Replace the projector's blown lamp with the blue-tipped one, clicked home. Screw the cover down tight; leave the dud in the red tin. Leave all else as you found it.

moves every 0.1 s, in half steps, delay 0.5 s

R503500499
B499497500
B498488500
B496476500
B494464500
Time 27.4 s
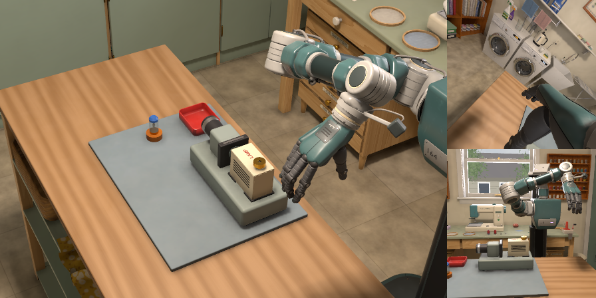C540 R550743515500600499414500449096t515488623i521606624m504606625r487607622l472604602e542724600

B492456500
B491452500
B491452500
B491455500
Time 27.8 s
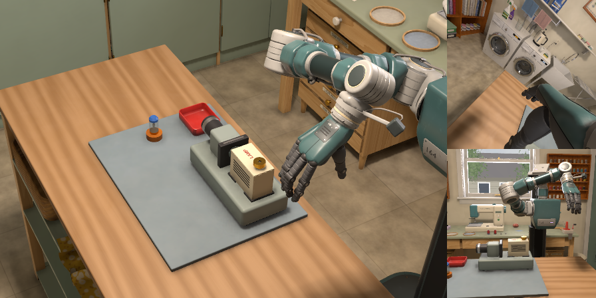C540 R549743518500600500414500449096t515488623i521606624m504606625r487607622l472604602e540724605

B492461500
B494470500
B497481500
B499492500
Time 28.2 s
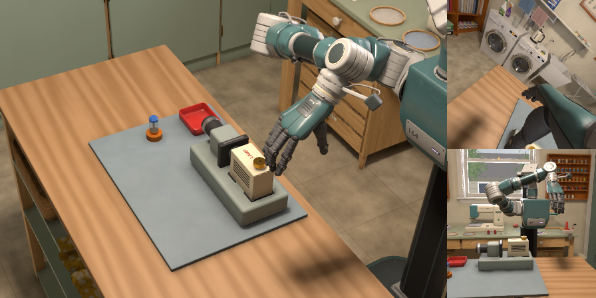C540 R541743539500600499414500449096t515488623i521606624m504606625r487607622l472604602e533724624

hold
hold
hold
hold
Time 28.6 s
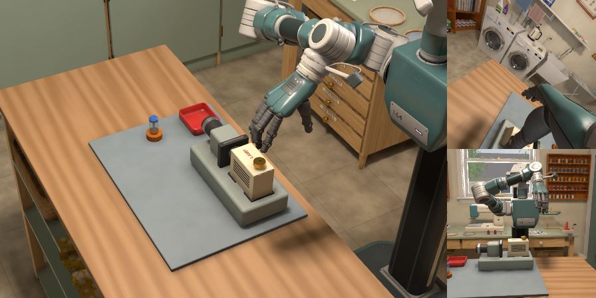C540 R536743553500600499414500449096t515488623i521606624m504606625r487607622l472604602e529724637

hold
hold
hold
hold
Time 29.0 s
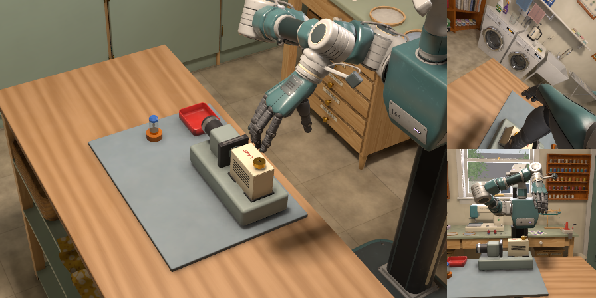C540 R537743551500600500414500449096t515488623i521606624m504606625r487607622l472604602e528724637

hold
Ri501500500r500494501l500499500
Ri502500500m501500500r500467498l502482507
Rm502500500r502439474l505451500
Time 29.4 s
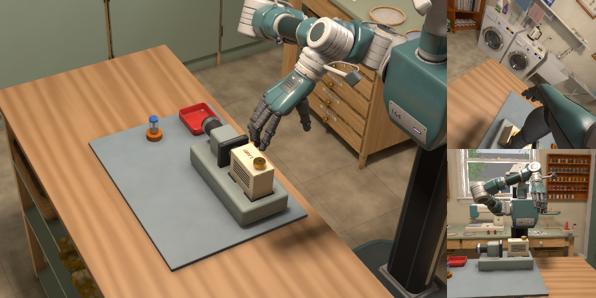C540 R536743552500600499414500449096t515488623i521606624m504606625r487607622l472604602e528724638

Rm502500500r502446453l507438474
Ri501500500r504471452l505458454
Rr502493474l503487461
Rr500499492l501500483
Rr500500495l501500494
hold
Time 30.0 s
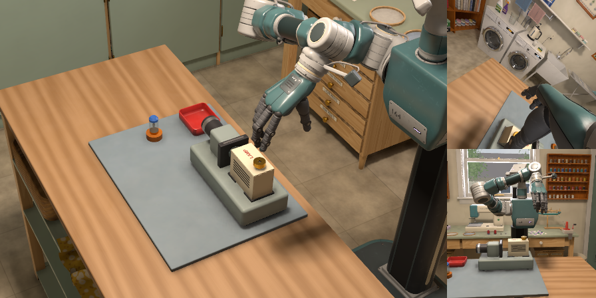C540 R536743552500600499414500449096t515488623i523605624m505606625r486554608l474567608e528724638

R505502498499500497500r500501497
R511506494497500492500l500500499
R519510491495500487500e497508503
R525514487491500481500e496510505
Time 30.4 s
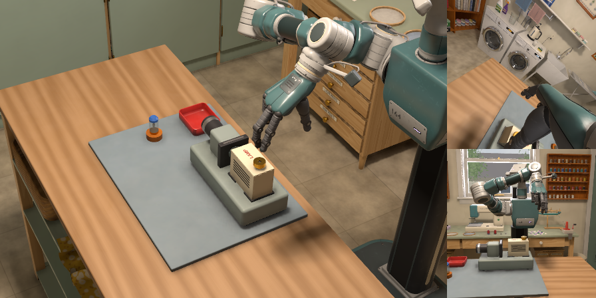C540 R536743552500600499414500449096t515488623i524605624m506606625r490539570l479539563e528724638

R532518486490500474500e493516506
R540520483488502467500e491520505
R547520481487502459500e491522505
R555518478486504452500e491526507
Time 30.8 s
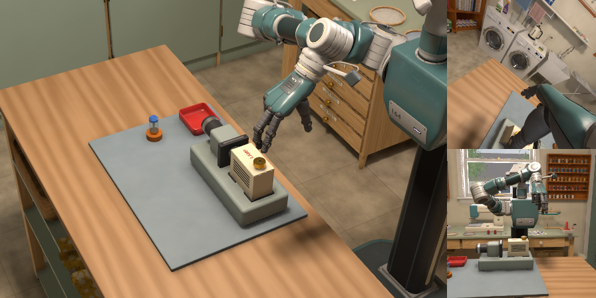C540 R538744551504600498414503449096t515488623i524605624m506606625r490540566l479539560e528725638

R562512479485508445500e491530507
R567506481485510439500e490534509
R569496482486512431500e490536509
R569484482490516424500e490538509
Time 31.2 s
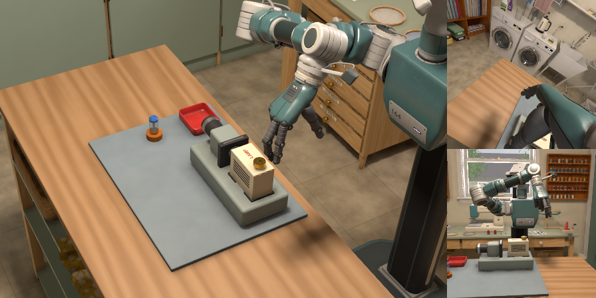C540 R546748548526596490416517449096t515488623i524605624m506606625r490540566l479539560e526728639

R566472483493520416500e491538511
R559460484499522408500e491546511
R546446485504524401500e491548516
R531434485508526397500e492548518
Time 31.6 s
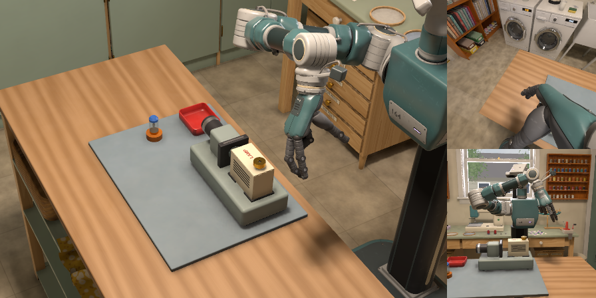C540 R561749543563575478427546450096t515488623i524605624m506606625r490540566l479539560e524735640

R512428488513528390500e494548519
R489426486520526384500e496552520
R469426486527524383500e496548518
R455430487531520385500e498534521
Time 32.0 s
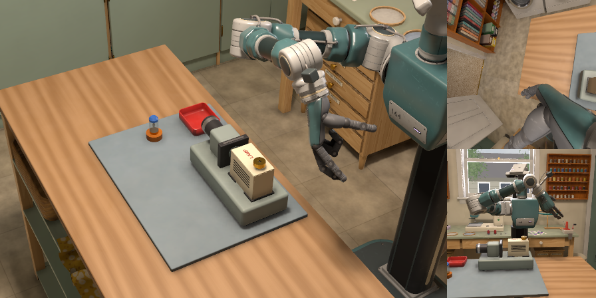C540 R575740539591521464463583457096t515488623i524605624m506606625r490540566l479539560e523744642

R451438487533516388500e499522517
R455446487537512396500e498502519
R464452489540510404500
R469464486542508409500
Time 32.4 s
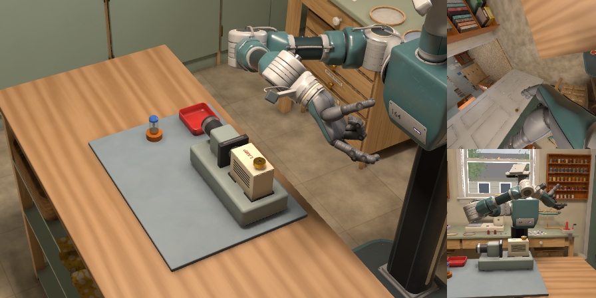C540 R574721536570456444532590470096t515488623i524605624m506606625r490540566l479539560e522753646

R473478486545508413500
R473494486546510413500e503444528
R472510490548512414500e505440533
R472526494550514415500
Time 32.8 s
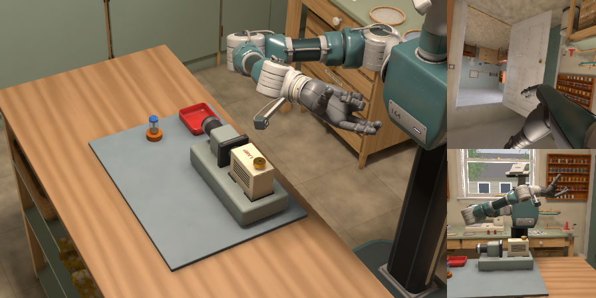C540 R561708532516438423588545482096t515488623i524605624m506606625r490540566l479539560e521753651

R475540498549516417500
R476552505549518417500e509462526
R477564514550524419500e509468526
R473572523552532420500e510466526
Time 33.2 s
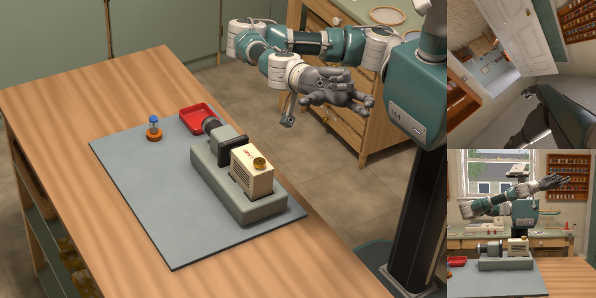C540 R553706529478472407597487481096t515488623i524605624m506606625r490540566l479539560e522743655

R464574532550538426500
R458570541545542437500
R454564545543544447500
R457556549537544455500
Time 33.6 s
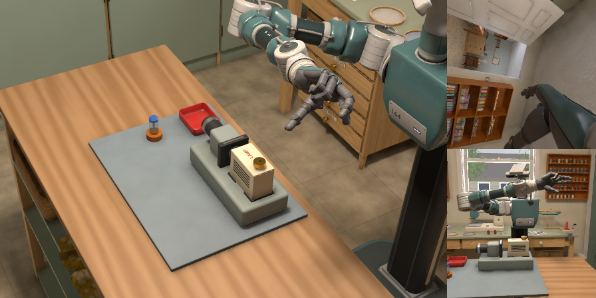C540 R546718529465527410569443456096t515488623i524605624m506606625r490540566l479539560e524734661

R462550551534542462500
R469544552531538468500
R475540552528536471500e502498510
R482536551527534473500e500502509
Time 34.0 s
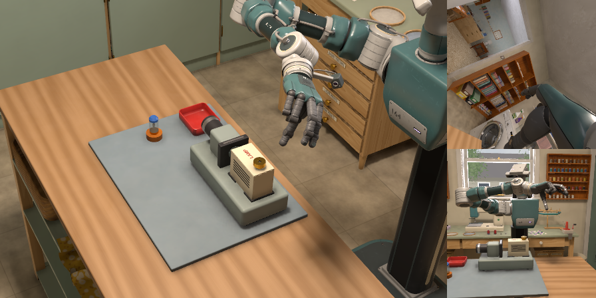C540 R537736538470573439518441421096t515488623i524605624m506606625r490540566l479539560e526729666

R487530549526532476500e501498507
R491524546521528481500e503496508
R494520543520524485500e503498508
R498516539517520486500e502500505
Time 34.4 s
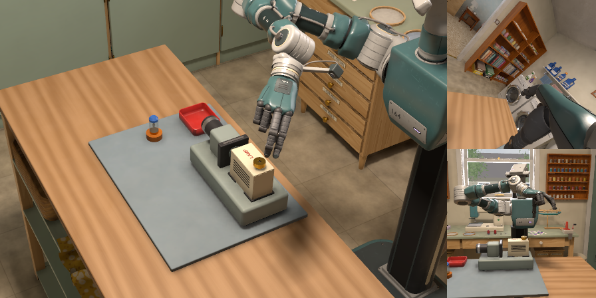C540 R529747551479592467478463410096t515488623i524605624m506606625r490540566l479539560e527728669

R500512530515518487500
R502508525513514490500
R503506519509510493500
R502504512505506498500
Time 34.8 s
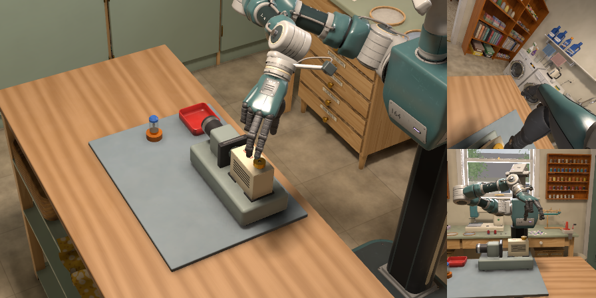C540 R526754563491599487453485413096t515488623i524605624m506606625r490540566l479539560e527727670

R502502505503502499500
hold
hold
hold
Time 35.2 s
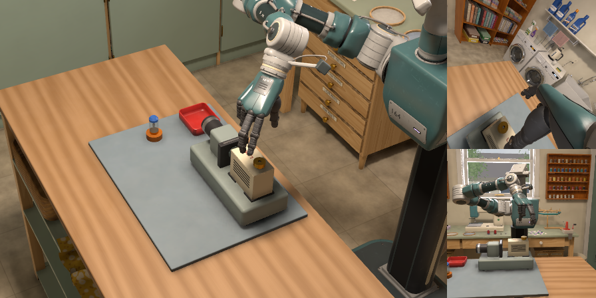C540 R526757570499600498441498419096t515488623i524605624m506606625r490540566l479539560e527727671

hold
R505498498
hold
R505498498
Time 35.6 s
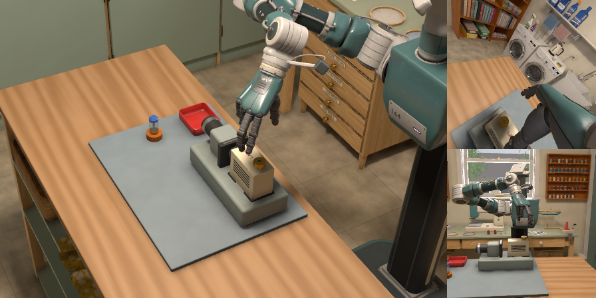C540 R526757571500600500440500420096t515488623i524605624m506606625r490540566l479539560e528727671

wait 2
R504506500t500502501i500495501m500498500
R504512500t500507501i500489501m500492500
R503518499t500511501i500486501m500488500
R503522499t500513501i500488500m500488500
R504528502t500512500i500489500m500488500
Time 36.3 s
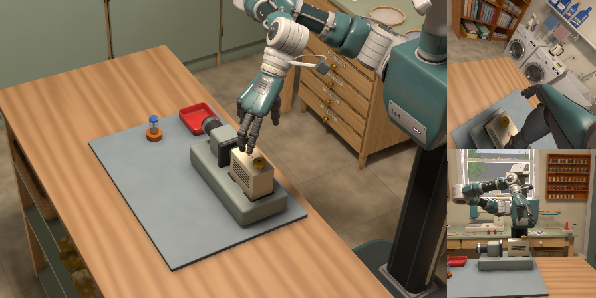C540 R526757571500600500440500420096t515488623i524605624m506606625r490540566l479539560e528726671

R504532502t500512500i500489500m500488500
R504536502t500512500i500489500m500488500
R504538500t500512500i500490500m500488500
R504536500t500510500i500495500m500494500
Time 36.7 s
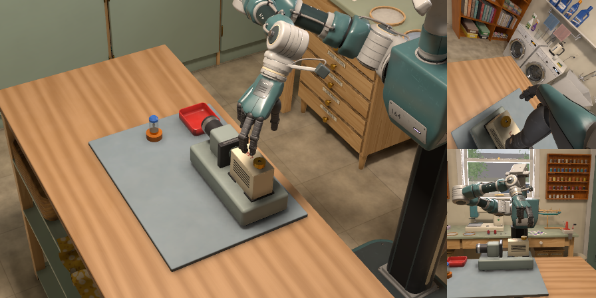C540 R526761571500600500440500420079t515499624i524590626m506595625r490540566l479539560e527728671

R503532499t500503500i500497500m500495500
R502526501t500502500m500497500
R504520500t500504499i500496499m500497499r500500499
R504516500t501518496i499490498m500491497r500500497l500500498
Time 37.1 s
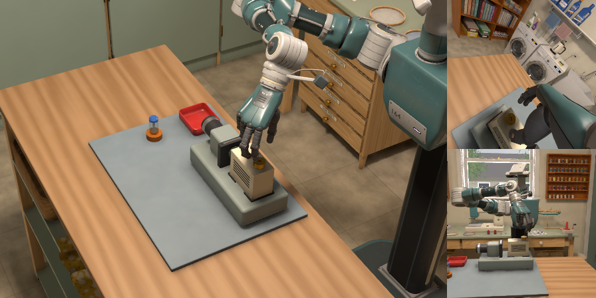C540 R526769571500600500440500420049t515514625i524577626m506579625r490540566l479539560e526732672

R503512499t500503500i500498500m500498500r500500499l500500499
R503508499t500496501i500504501m500502501r500500501l500500501
R501506498t499491502l500500501
R503506499
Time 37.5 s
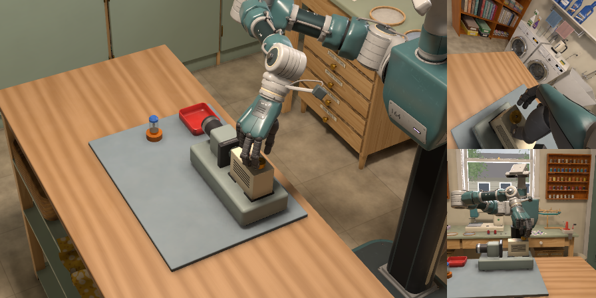C540 R526775571500600500440500420039t515519624i524573625m506574625r490540566l479539560e525735673

R502504501t500499500
R502502501
R503502499
hold
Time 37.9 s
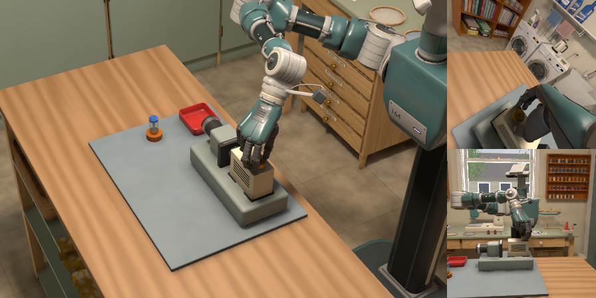C540 R526777571500600500440500420037t515521624i523573626m506573625r490540566l479539560e525736673

hold
hold
Rt500506500i500494500m500495500
Rt500511500i500488500m500489500
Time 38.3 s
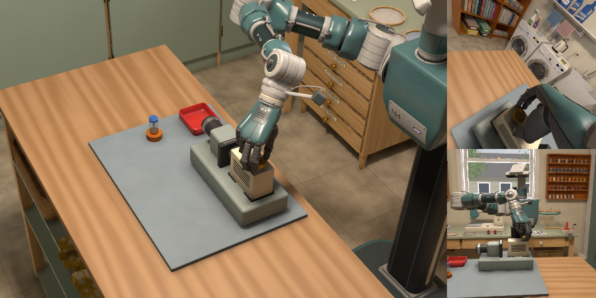C540 R526778571500600500440500420038t515520624i523573626m506574625r490540566l479539560e525736673

Rt500511500i500488500m500488500
Rt500505499i500498499m500499499r500500499
R503500499t501511496i499498498m500499498r500500497l500501498
R503500499500498500500t502520493i499494497m500494496l501500497
R503498499500496500500t502521493i499492497r500500497l501501497
R501498498500492500500t502521493i499490497m500491497r500500497l501501498
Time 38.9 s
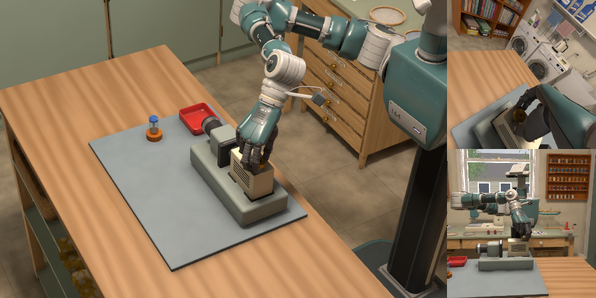C540 R526778571500600500440500420024t515526625i523565626m506566625r490540566l479539560e525736673

R502498496499480502500r500500497l501500498
R502498496499464502500r500500497l500500498e503508519
R503498499500444500500t501521493r500500497l500500498
R503498497500424500500t500521493l500500498
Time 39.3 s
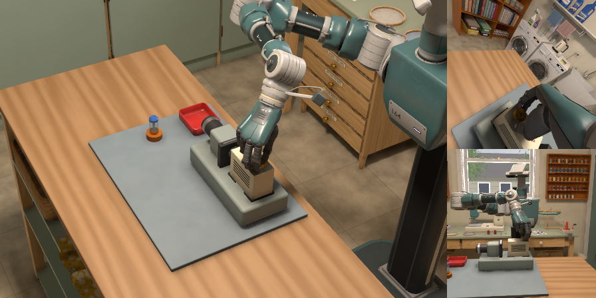C540 R527778572500600500441500419021t515529624i523564625m506565624r490540563l479539557e525737673

R503498497500412500500t499517495i499493498m500494498r500501497l500501498
R503498497498408499500t500520494i499492498m500493498l500501498
R503498497498406499500t500521493m499492497
R503500497500400500500r499501499l500501499
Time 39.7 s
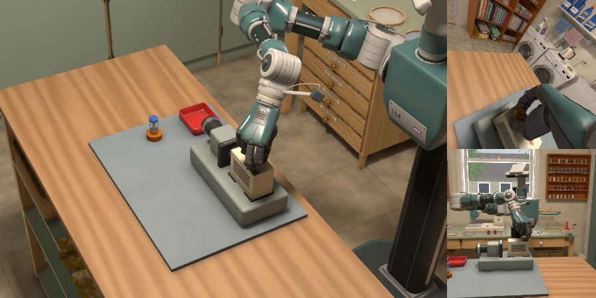C540 R527778572500600500458500409020t516529624i523563624m506564624r490540560l479540555e525739676

R503500497500392500500l500501499
R505500498500388500500
R506500496500386500500t499521493r500502499e495508402
R506498496500398500500
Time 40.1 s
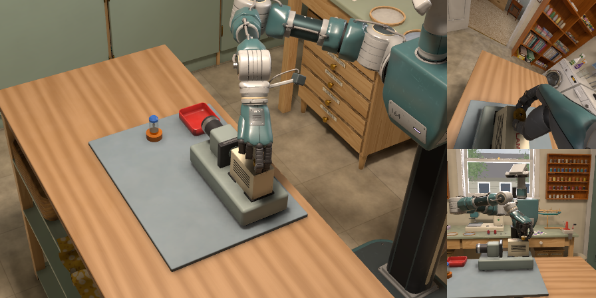C540 R527778572500600501522501402020t516529624i524563625m506564624r490541557l479541552e524746673

R508498497500420500500
R508500497500450500500
hold
R508498497502496501500
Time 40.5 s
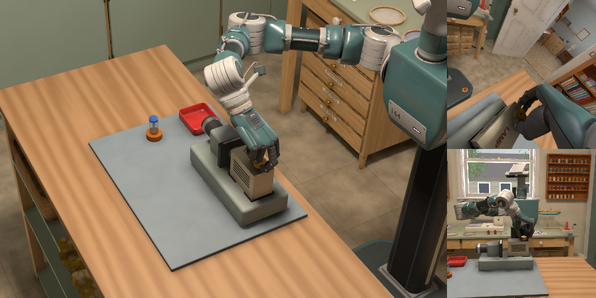C540 R527778572500600500586500448020t516529624i524563625m505564624r490542556l478542551e521750654

hold
Rt498520493m501493497
R506498496t499510498i499496499m500497499
R503500497t500499500i500501500m499500500
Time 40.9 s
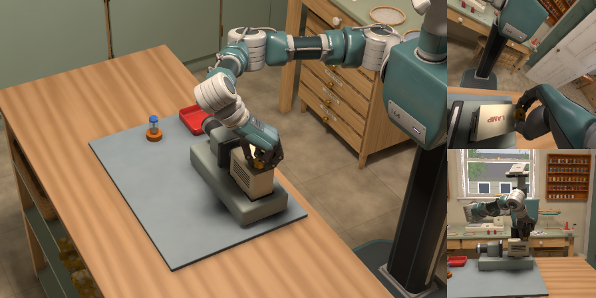C540 R526778572500600499600500496020t517529624i524563625m505564624r490543556l478542551e522750644

R503500497502504501500m499501500
R503500499502510501500t500499500i500502500m500502500
R503500499502534501500t499499500i500502500m500503500e498498534
R503500499500572500500t499498500i500503500m500504500
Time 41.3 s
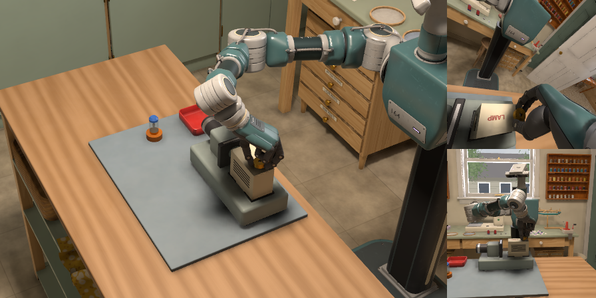C540 R526778572500600499600500496020t516528624i524563625m506564624r490543556l478542551e522750644

R504498502500594500500t498491499i500509500m500509500r500499502l500499501
R503498503500600500500t499486499i500514500m501513501r500498506l501498505e503498593
R502498501500602500500t499490500r500498504l500498504
R503498499500602500500r500499506l501499506
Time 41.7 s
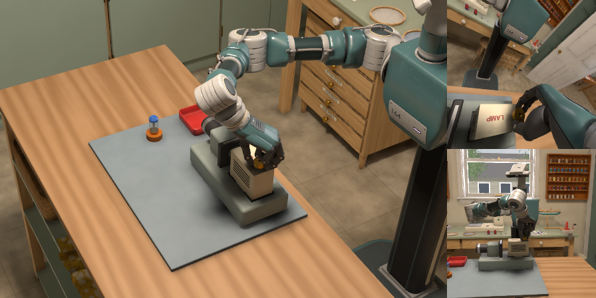C540 R527778571500600500599500490025t517526624i524565625m505565624r490543556l478542551e522750647

R503498497499598502500r500499505e515474570
R505498498499594502500r500499505l501499504
R504498500498592499500t500501500r500500502
R503498499498592499500r500500501
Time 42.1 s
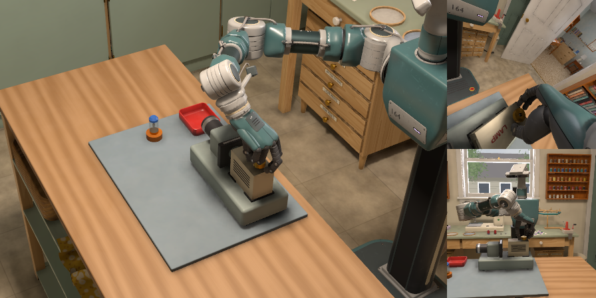C540 R526778572500600501570500429047t516515624i524577625m506577625r490542559l478540554e522749666

R503498497500588500500
R503498497500576500500e501468478
R503498497500558500500
R503498499500530500500
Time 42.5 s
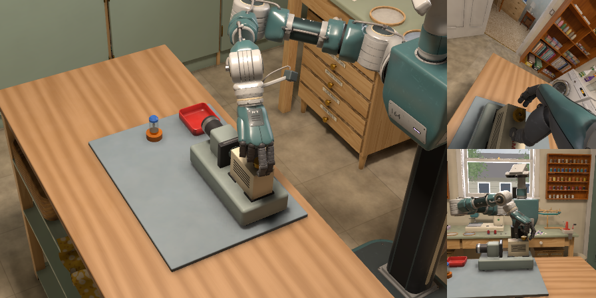C540 R527778572500600501504501400053t515513624i524580625m506580625r490540565l479539559e525743677

hold
hold
hold
R472500488
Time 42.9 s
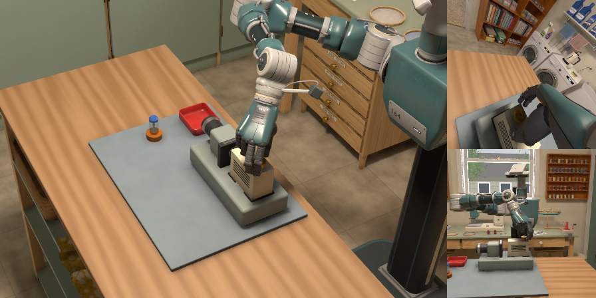C540 R527778571500600500447500416052t515513624i524580625m506580625r490540566l479539560e525737674

R444500473
R450502461
R474500454
R509498454t503507500e496490459
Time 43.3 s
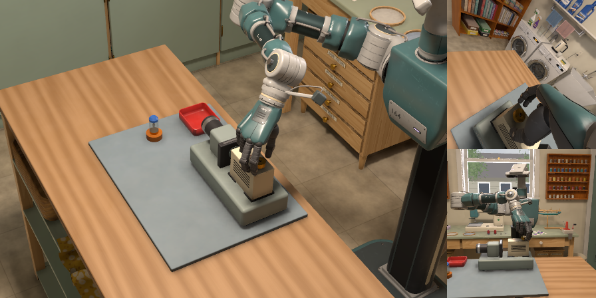C540 R526778571500600500440500420052t515513624i524580625m506580625r490540566l479539560e525736673

R537496464t505506500
R552498490t507503501
R550500520t507498501
R526498542t504495501
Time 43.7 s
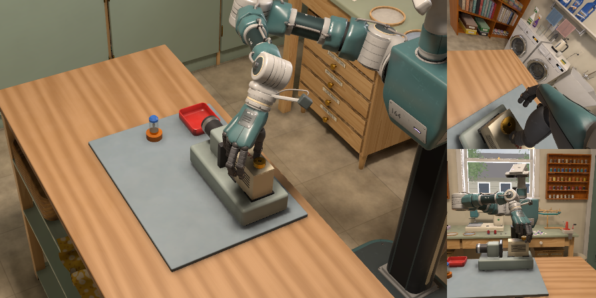C540 R517778566501600500440501420057t511508624i524580625m506580625r490540566l479539560e524738667

R497498547t501495500
R469500530t498496500
R455500509t494497500
R459500480t492502500
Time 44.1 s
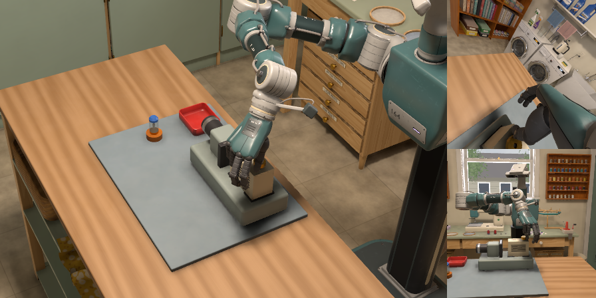C540 R524778561500600500440500420046t516519624i524580625m506580625r490540566l479539560e524736664

R477500457t493508500e494496463
R509500449t498510500e496488455
R537498460t502510500
R552496490t507506500
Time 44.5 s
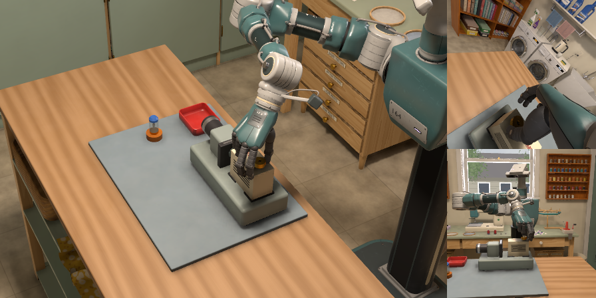C540 R522778569500600500440500420058t522507625i524580625m506580625r490540566l479539560e525737671

R550498520t508500501
R526500542t507494501
R499500548t502490501
R470502533t498489501
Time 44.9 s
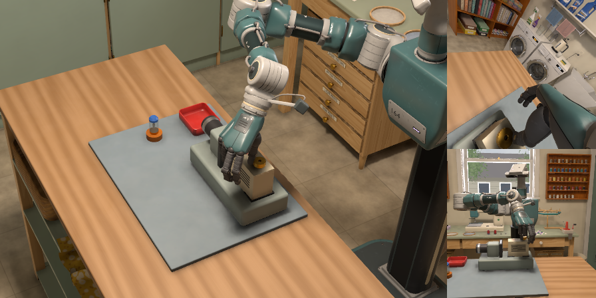C540 R518778561500600500440500420051t507514624i524580625m506580625r490540566l479539560e524736663

R454502511t493492500
R457502479t490499500
R475500457t492506500e494494463
R510498452t496509500
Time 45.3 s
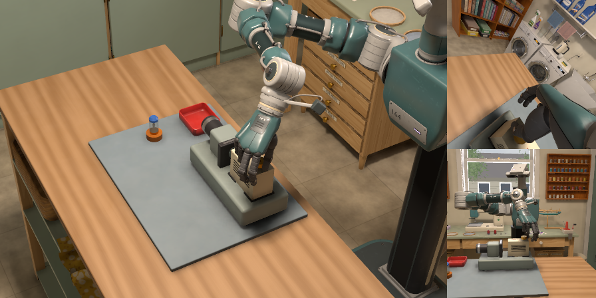C540 R525777565500600500440500420044t521521624i524580625m506580625r490540566l479539560e524736669

R538496462t502510500
R553498488t507507500
R552498516t511500501
R528500541500502500500t509492501
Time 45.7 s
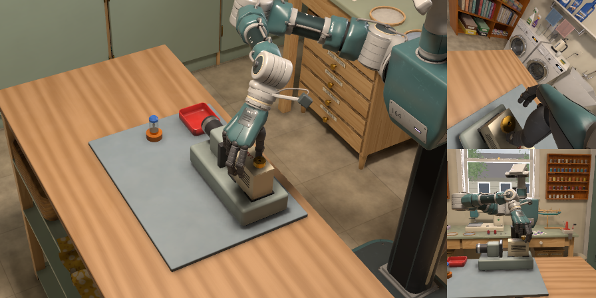C540 R517778566501600500440500420061t513504624i524580625m506580625r490540566l479539560e524737667

R500502550t504488501
R470502535t499488501
R452502510t494491501e503502514
R458502477t492498500
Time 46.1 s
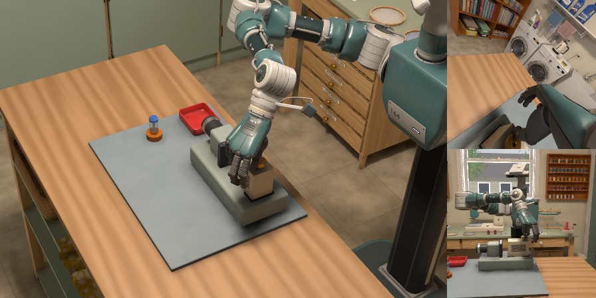C540 R523777561500600500441500420041t511525623i524580625m506580625r490540566l479539560e524735664

R478500455t493505500
R510498452t496509500
R536496461t502511501
R553496488t508508501
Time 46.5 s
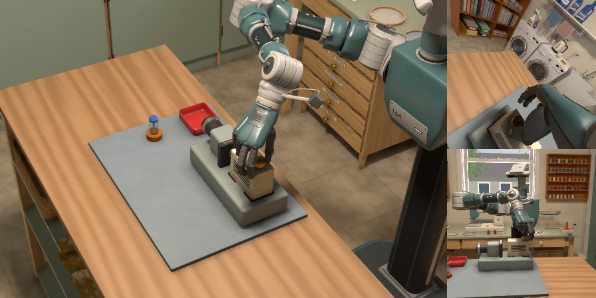C540 R522777569500600500440500420058t522507624i524580625m506580625r490540566l479539560e525737671

R555498515t514503501
R533500540t512493501
R506502551t506488501
R495502537t500489501
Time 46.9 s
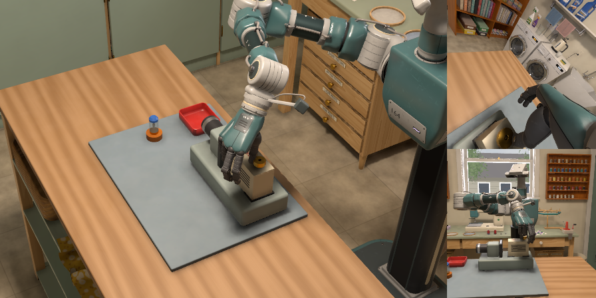C540 R518777562500600500440501420055t504510623i524580625m506580625r490540566l479539560e524736663

R497502516t496491501
Rt495497500
Rt496501500
Rt497502500
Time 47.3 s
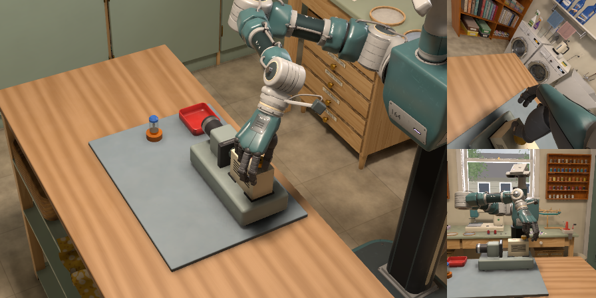C540 R526777565500600500440500420045t521520624i524580625m506580625r490540566l479539560e524736669

hold
R498498499
R477498497
R460498491e500500500
